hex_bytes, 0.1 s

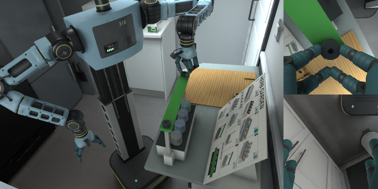R -358 767 558, 0 100 0, 81 0 59, 112, tips 19 -66 131, 19 66 131, -19 66 131, -19 -66 131. L 144 509 772, 0 100 0, -57 0 82, 22, tips 19 19 129, 19 -19 130, -19 -5 126, -19 4 126. Base. Camera 761, -9 62 78, 99 14 0

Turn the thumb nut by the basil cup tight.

8008008008008008000008008008008008008008008008008008008008037D080C801801A92F0F800800800800800800800800800800800800800800800
